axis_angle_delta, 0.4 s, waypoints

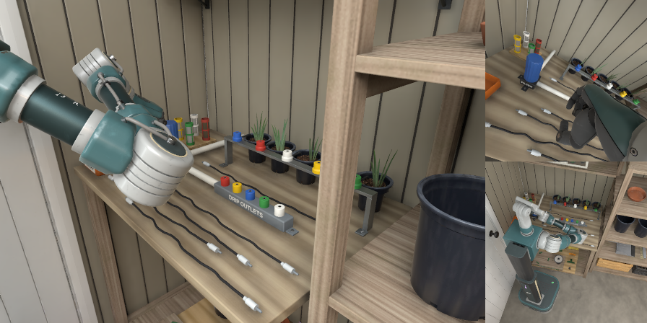R 408 63 163, -2 15 -99, 100 7 0, 13, tips 17 26 106, 18 65 107, 6 44 74, -10 41 66, -22 39 59. Base. Camera 154 -787 480, 49 77 -41, 84 -55 -2

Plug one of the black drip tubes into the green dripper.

position: 0.0 0.0 0.1; rotation: 0.61 -0.25 0.75 0.1; gripper: 1.4; thumb: 0.0 0.0 0.1; index: -0.1 0.3 0.1; middle: 0.0 0.0 0.1; ring: 0.0 0.0 -0.1; little: 0.0 0.0 0.1
